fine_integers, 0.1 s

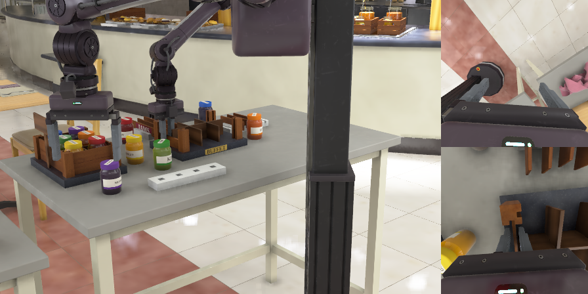R 385 -366 51, 1 -1 -100, -74 -67 0, 18. L 401 422 244, 0 0 -100, 100 -2 0, 110. Base. Camera 45 1484 586, 8 -95 -29, -100 -8 -2
38493,-36595,5077,28623,-12746,229,1780,40064,42222,24399,-22421,-22004,29,11000,0,0,0

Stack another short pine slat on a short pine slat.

38467,-36620,6216,28636,-12740,259,1780,40069,42199,24407,-22423,-22007,33,11000,-1,-4,-5
